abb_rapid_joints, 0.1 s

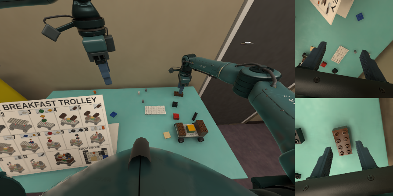R joints 85 25 -99 46 -86 79 -61, 619 -258 53, 0 0 -100, 99 -14 0, 47. L joints 124 34 -100 102 119 -94 -7, 410 118 316, 0 0 -100, 96 29 0, 68. Torso joints 292. Base. Head -3 46. Camera 110 -4 502, 70 -4 -72, -5 -100 0
T_ROB_R: MoveAbsJ [84.8,25.3,-98.9,46.0,-85.6,78.9,-61.5], vmax, fine, tool0;
T_ROB_R: g_MoveTo 46.6;
T_ROB_L: MoveAbsJ [124.1,33.7,-100.0,101.7,119.4,-93.8,-6.7], vmax, fine, tool0;
T_ROB_L: g_MoveTo 67.6;
Set_torso [292.2];
Set_base [0.0,0.0,0.0];
Set_head [-3.0,45.7];

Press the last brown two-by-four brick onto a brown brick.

T_ROB_R: MoveAbsJ [84.6,25.3,-98.9,45.9,-85.7,78.7,-61.4], vmax, fine, tool0;
Set_base [0.1,0.0,0.0];
